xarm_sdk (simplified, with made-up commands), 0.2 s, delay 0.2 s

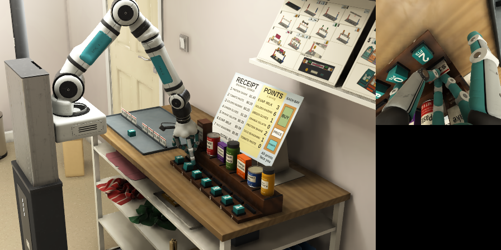R 516 -133 66, 22 7 -97, 97 -6 22, 2, tips 0 -7 146, 89 -29 145, 6 8 148, -6 8 148, -90 -29 145. Base. Camera -550 -1974 1003, 46 81 -36, 87 -50 0
arm.set_servo_cartesian([516.1, -132.8, 65.5, 167.3, -4.7, 87.4])
arm.set_gripper_position(10)
arm.move_thumb(0.0, -6.6, 146.3)
arm.move_index(89.3, -28.8, 145.4)
arm.move_middle(6.3, 7.7, 148.1)
arm.move_ring(-6.2, 8.0, 147.5)
arm.move_little(-89.9, -29.0, 144.9)
base.move(0.0, 0.0, 0.0)

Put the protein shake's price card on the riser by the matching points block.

arm.set_servo_cartesian([516.7, -132.6, 65.1, 167.2, -5.1, 87.5])
arm.set_gripper_position(27)
arm.move_thumb(0.0, -8.5, 145.9)
arm.move_index(89.2, -28.8, 145.5)
arm.move_middle(7.0, 9.7, 147.9)
arm.move_ring(-6.9, 10.0, 147.2)
arm.move_little(-90.3, -28.5, 144.7)
base.move(0.0, 0.2, 0.0)
